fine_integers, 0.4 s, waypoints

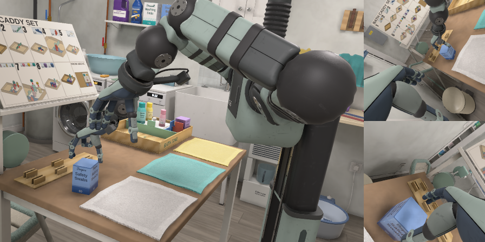R 538 4 105, 0 -1 -100, 99 -17 0, 76, tips 13 -5 104, 20 83 105, 5 84 105, -8 34 56. L 409 277 284, 0 0 -100, -76 64 0, 81, tips 13 10 103, 18 -89 104, 3 -89 105, -11 -90 102. Base. Camera 309 889 480, -4 -97 -25, -99 1 12
53809,403,10508,23919,20249,-50,7559,1285,-461,10448,1991,8342,10529,501,8374,10530,-827,3380,5551,40863,27694,28448,-13251,28483,23,8060,1261,1029,10332,1774,-8899,10427,337,-8948,10526,-1056,-9013,10209,0,0,0

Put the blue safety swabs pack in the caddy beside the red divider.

53784,549,7487,23916,20244,-34,7205,1288,-338,10449,1990,8182,10580,500,8218,10530,-825,3380,5561,40859,27685,28449,-13252,28484,20,8060,1261,1027,10332,1774,-8898,10427,337,-8947,10526,-1056,-9013,10209,5,-11,0
